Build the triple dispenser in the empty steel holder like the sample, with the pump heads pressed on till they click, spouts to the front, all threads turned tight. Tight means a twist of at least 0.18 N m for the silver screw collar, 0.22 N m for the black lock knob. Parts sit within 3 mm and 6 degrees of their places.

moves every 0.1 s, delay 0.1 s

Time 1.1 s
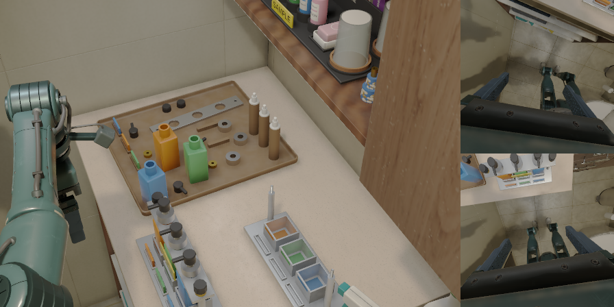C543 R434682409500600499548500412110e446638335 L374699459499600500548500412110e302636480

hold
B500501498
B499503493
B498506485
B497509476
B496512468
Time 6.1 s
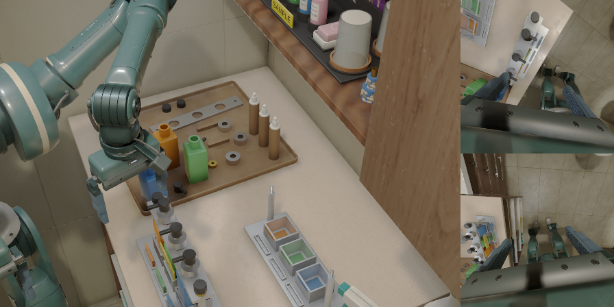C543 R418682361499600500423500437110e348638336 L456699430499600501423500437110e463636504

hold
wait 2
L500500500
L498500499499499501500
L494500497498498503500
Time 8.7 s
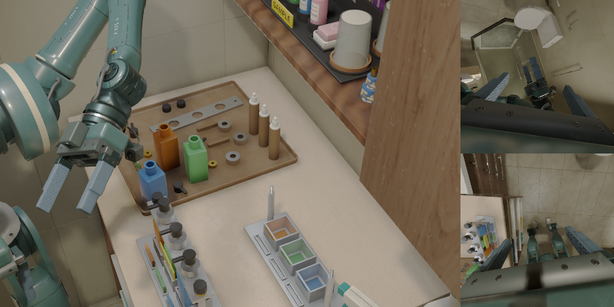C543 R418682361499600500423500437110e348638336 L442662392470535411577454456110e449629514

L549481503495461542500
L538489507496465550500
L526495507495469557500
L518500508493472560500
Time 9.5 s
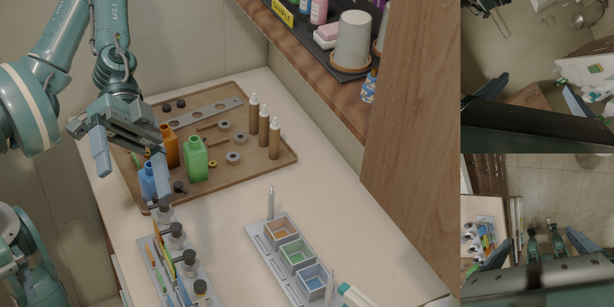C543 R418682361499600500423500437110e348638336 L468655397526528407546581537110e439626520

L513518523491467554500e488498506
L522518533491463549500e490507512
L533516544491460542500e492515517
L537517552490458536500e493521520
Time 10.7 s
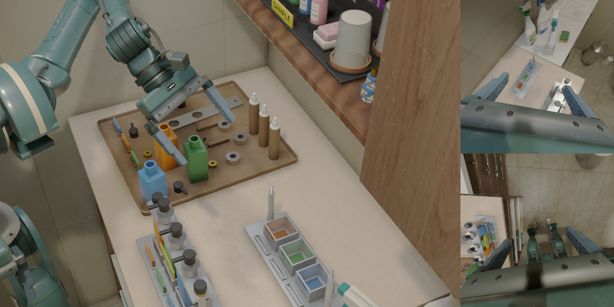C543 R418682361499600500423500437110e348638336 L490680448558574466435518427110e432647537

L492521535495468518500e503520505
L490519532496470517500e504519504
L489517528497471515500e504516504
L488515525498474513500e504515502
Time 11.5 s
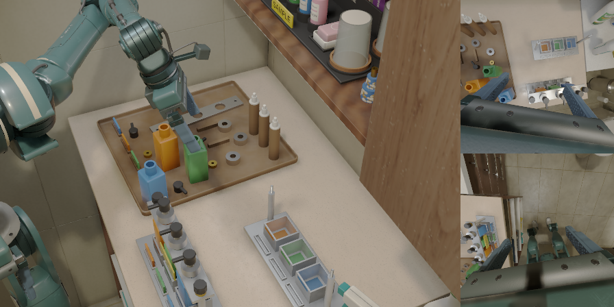C543 R418682361499600500423500437110e348638336 L481694473536593498510495401110e434661541

L491506513501485506500e503509500
L492505510501488505500e503508500
L494504508501491504500e503506499
L495502506501493502500e502504499
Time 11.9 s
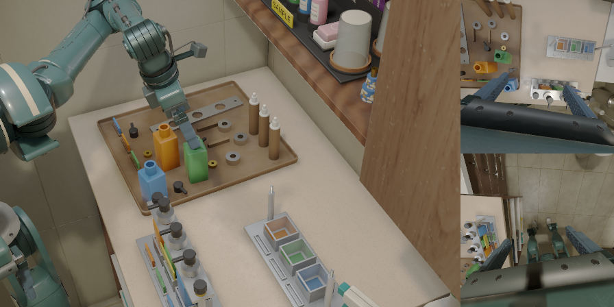C543 R418682361499600500423500437110e348638336 L478696478528596506529497404110e435665541

L497501504501495501500e501502500
L498501502501497501500e501500500
Le501500500
hold
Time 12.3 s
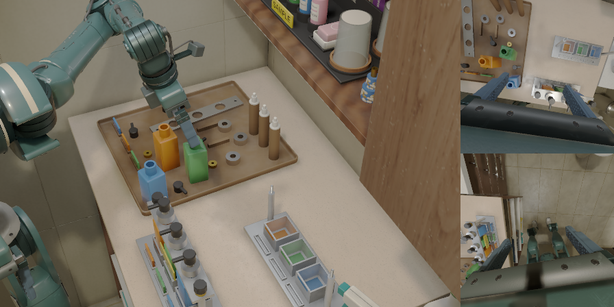C543 R418682361499600500423500436110e348638336 L476697480524597510538500408110e435667541

hold
L502506512500493500460e484491505
L504513525500484500460e469480508
L505520539500476500460
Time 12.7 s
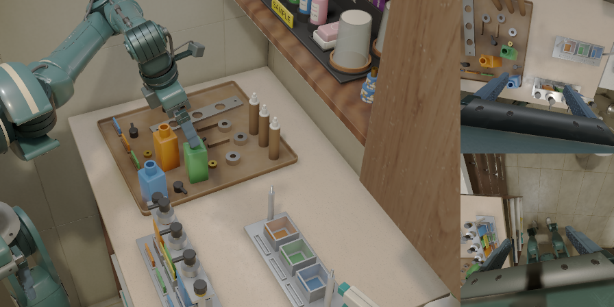C543 R418682361499600500423500437110e348638336 L476698482523597511541500409110e433665541

L506524546500472500500
L504528548500470500460
L501530548501469499460
L497532547502471498460
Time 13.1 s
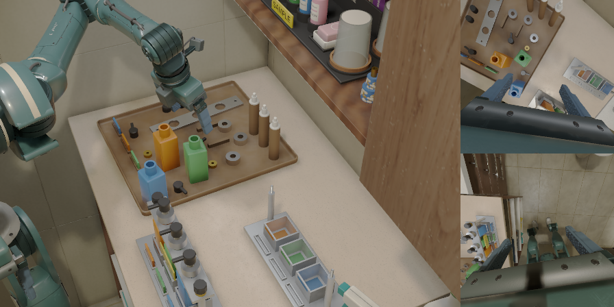C543 R418682361499600500423500437110e348638336 L479708499517597518573500431090e419660545

L494533546503472498460e478502503
L491534544503473499460
L490535542503474499460
L488536542504475500464e493494499
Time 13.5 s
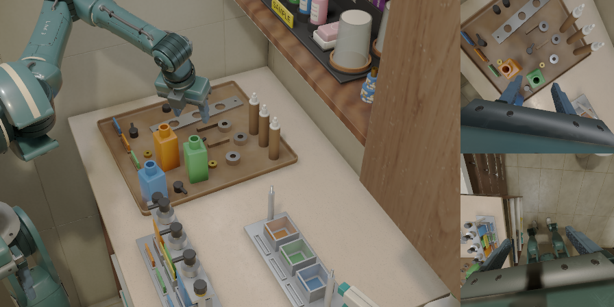C543 R418682361499600500423500437110e348638336 L476722518509596527594500467054e410660546

L487535541504475500500e495498500
L485534541504475500500
L481533539503476500500
L473529534501480500500e493486497
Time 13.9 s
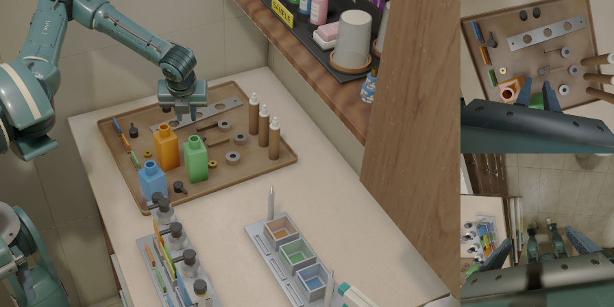C543 R418682361499600500423500437110e348638336 L471737536498594534600501503018e407660546

L465524528499484500500e500458489
L460517523498488499500e512437479
L459512518497491499500e518440475
L457511515495493498500e518452475
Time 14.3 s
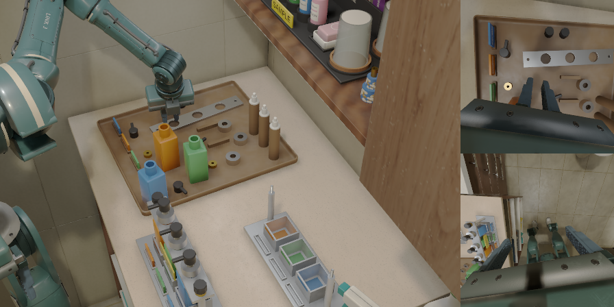C543 R418682361499600500423500437110e348638336 L457747548490594532596501528018e408646542

L453511515494494498500e516465478
L451510515495494498500e510477484
L450510515495494498500e505487491
L456509513495495498500e500495497
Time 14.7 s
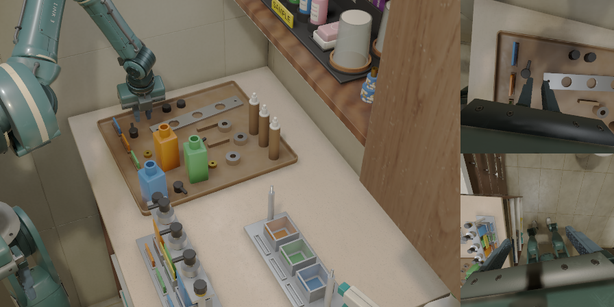C543 R418682361499600500423500437110e348638336 L438752555489596525593501538018e414631533

L464507511497496498500e498499500
L476505507498497499500e498501501
L487503503e499501501
L495502501499499500500e500501500
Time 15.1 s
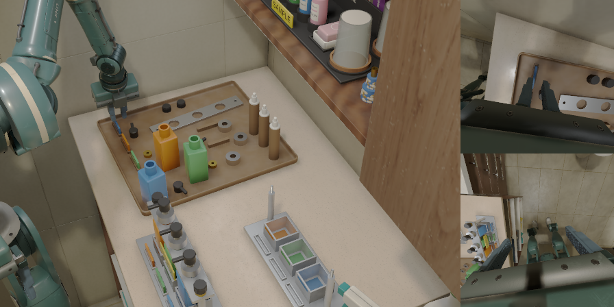C543 R418682361499600500423500436110e348638336 L423755560491598519590500543018e414629532

hold
hold
hold
L500500500
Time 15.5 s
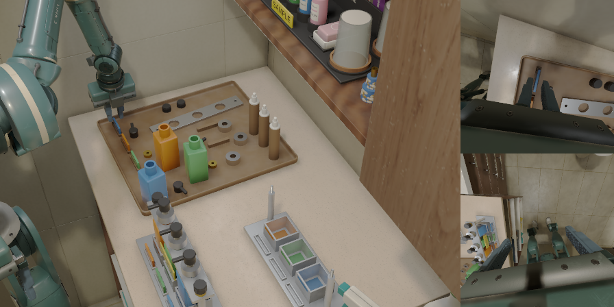C543 R418682361499600500423500437110e348638336 L421755560490598518590500544018e414630532

L500502500
L500507500e517504501
L501511499e529507500
L501513499e534510499
L501511500e530510498
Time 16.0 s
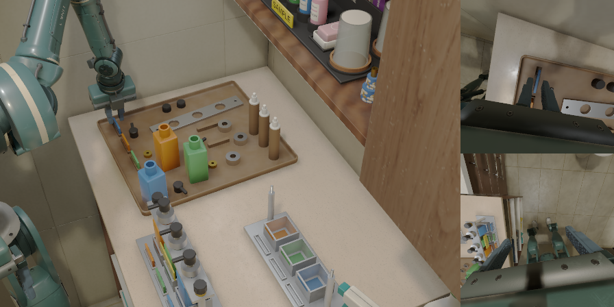C543 R418682361499600500423500436110e348638336 L421758560490598518590501544018e420631532

L499507500e524508498
L499504500e516505498
Le507502499
hold
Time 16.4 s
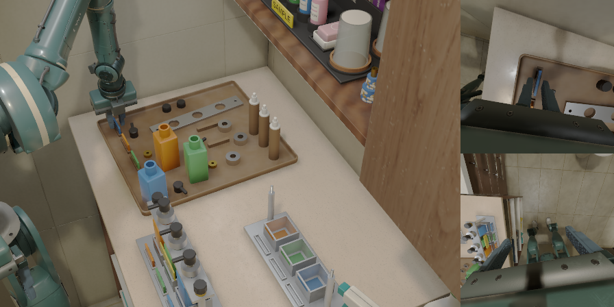C543 R418682361499600500423500436110e348638336 L421761560490598518590501544018e430635532

hold
L500500500500500500482
hold
hold
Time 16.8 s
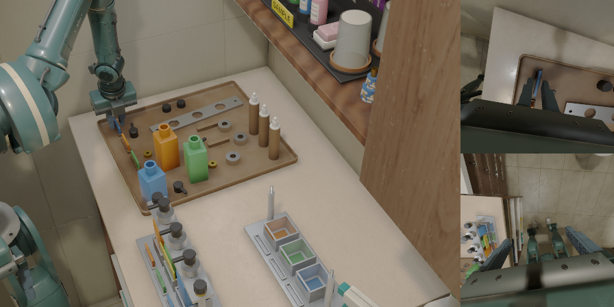C543 R418682361499600500423500437110e348638336 L421761560490598518590501544013e430635531

hold
hold
hold
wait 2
L502487500e477487499
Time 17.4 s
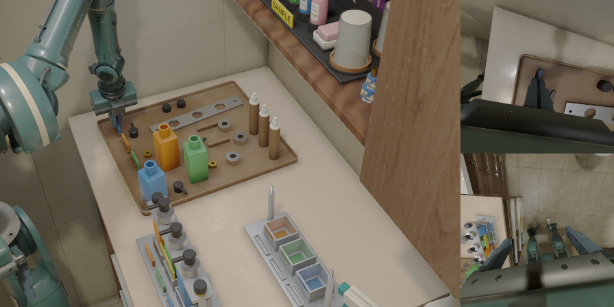C543 R418682361499600500423500437110e348638336 L421761560490598518590501544004e430635531

L508475498500503500500e466477494
L525472492500510499500e481476488
L542479487500517500500e507483484
L552485484500521501500e518489485
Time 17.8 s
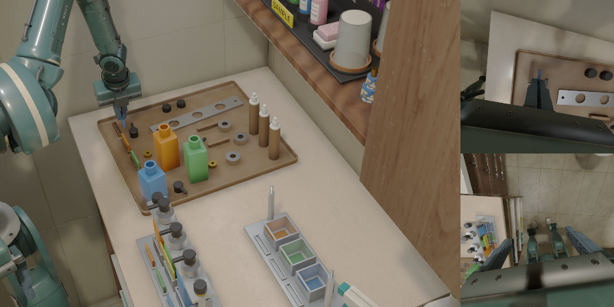C543 R418682361500600500423500437110e348638336 L428752558493598519593500536004e422628529

L555489483500523500500
L553488482500523499500
L552486480500524499500
L550484476500526500500
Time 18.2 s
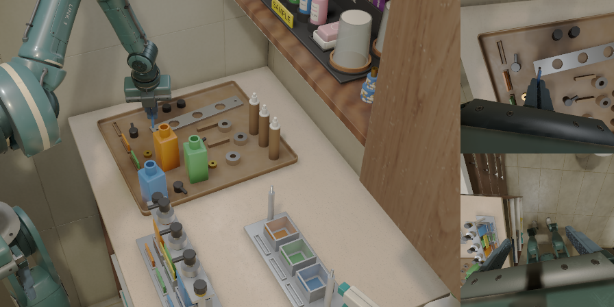C543 R418682361499600500423500437110e348638336 L450747550499598521600501504004e428624524

L549482473500528500500
L545480470500528500500
L544478468499529500500
L542479465499530500500
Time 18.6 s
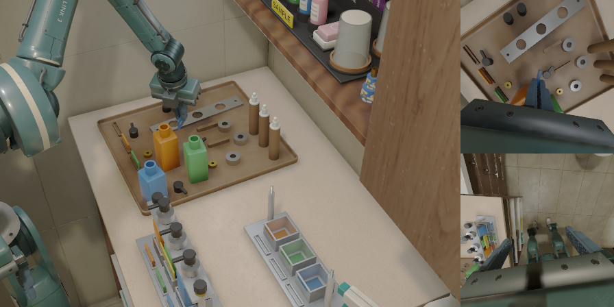C543 R418682361499600500423500437110e348638336 L470739539506598520594501465004e427622522

L541481463499531500500e496508509
L537488458500531500500e504511508
L535494454500532499500e513512505
L531502450500532500500
